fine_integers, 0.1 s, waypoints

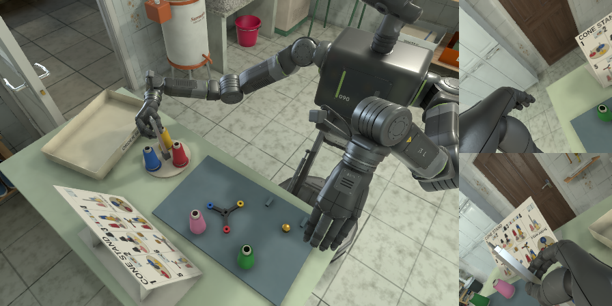R 497 -541 171, 31 93 -22, 94 -33 -4, 8, tips 16 35 125, 24 59 126, 6 58 124, -10 43 56, -22 42 50. L 603 71 380, 0 0 -100, -100 0 0, 96, tips 15 12 123, 21 -106 124, 4 -106 125, -13 -107 122, -28 -104 102. Camera 938 78 941, -51 -36 -78, -56 83 -1
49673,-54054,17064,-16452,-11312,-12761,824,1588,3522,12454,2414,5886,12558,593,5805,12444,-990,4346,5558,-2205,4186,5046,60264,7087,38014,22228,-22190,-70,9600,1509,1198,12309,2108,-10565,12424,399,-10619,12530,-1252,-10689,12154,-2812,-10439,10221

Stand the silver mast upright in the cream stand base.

47957,-55040,16655,-15854,-11398,-13483,0,1705,5186,11806,2254,5031,12265,597,5019,12105,-1001,4368,5549,-2168,4189,5038,60256,7042,38006,22205,-22240,-80,9600,1509,1198,12309,2108,-10565,12424,399,-10619,12530,-1252,-10689,12154,-2812,-10439,10221
